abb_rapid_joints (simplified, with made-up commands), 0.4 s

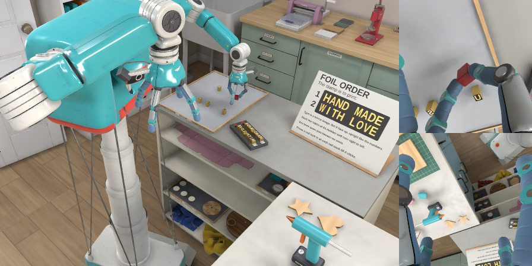R joints 98 78 -62 108 -63 107 147, 380 -300 524, 0 0 -100, 0 100 0, 126, tips 0 -73 123, 72 0 123, 0 72 123, -72 0 123. L joints 10 78 -39 95 -105 62 18, 325 531 78, 1 -2 -100, 100 2 1, 14, tips 0 14 123, 93 0 112, 0 -13 124, -93 0 112. Torso joints 649. Base. Camera 699 -923 990, -29 74 -61, 93 36 1
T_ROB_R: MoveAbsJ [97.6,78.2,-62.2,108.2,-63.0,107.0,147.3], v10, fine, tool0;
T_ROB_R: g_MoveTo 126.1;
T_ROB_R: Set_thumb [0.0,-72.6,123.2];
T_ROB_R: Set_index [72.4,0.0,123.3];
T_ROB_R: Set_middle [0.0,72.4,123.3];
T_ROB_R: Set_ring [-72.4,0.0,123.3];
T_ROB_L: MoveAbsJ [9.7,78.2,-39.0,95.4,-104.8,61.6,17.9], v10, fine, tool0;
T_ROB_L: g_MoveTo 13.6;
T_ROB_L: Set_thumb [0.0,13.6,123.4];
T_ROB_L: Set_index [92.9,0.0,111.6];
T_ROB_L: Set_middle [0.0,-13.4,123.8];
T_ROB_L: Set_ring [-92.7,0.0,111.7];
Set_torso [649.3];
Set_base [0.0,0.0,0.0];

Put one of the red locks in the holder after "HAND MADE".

T_ROB_R: Set_ring [-72.3,0.0,123.3];
T_ROB_L: MoveAbsJ [18.9,67.1,-40.0,97.8,-113.8,72.4,55.8], v300, fine, tool0;
T_ROB_L: g_MoveTo 0.0;
T_ROB_L: Set_thumb [0.0,9.7,121.7];
T_ROB_L: Set_index [93.1,0.0,111.6];
T_ROB_L: Set_middle [0.0,-7.1,120.9];
T_ROB_L: Set_ring [-93.5,0.0,111.2];
Set_base [0.0,0.2,0.0];
